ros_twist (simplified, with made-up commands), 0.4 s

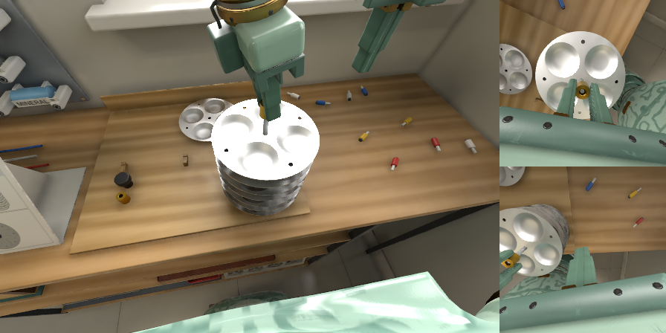R 426 -215 284, 0 1 -100, 17 -98 -1, 0. L 400 -76 249, 4 -20 -98, -98 -18 -1, 20. Base. Camera 179 -12 439, 54 -9 -84, -17 -99 0

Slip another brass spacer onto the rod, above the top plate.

right_twist: {linear: {x: 0.000, y: 0.000, z: 0.000}, angular: {x: 0.00, y: 0.00, z: 0.00}}
right_gripper: {position: 0.000}
left_twist: {linear: {x: 0.002, y: -0.001, z: -0.066}, angular: {x: 0.00, y: 0.00, z: 0.00}}
left_gripper: {position: 0.010}
cmd_vel: {linear: {x: 0.000, y: 0.000}, angular: {z: 0.000}}
